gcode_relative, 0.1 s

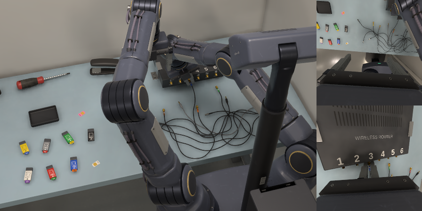R 604 -15 35, 11 -36 -93, 0 -93 36, 7. L 393 184 347, 0 0 -100, 0 -100 0, 110. Camera -687 410 1446, 64 -15 -75, -24 -97 -1

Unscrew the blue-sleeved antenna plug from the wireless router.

T1 G91 G1 X-0.3 Y0.5 Z0.4 A-2.2 B0.1 C0.0 S0.2
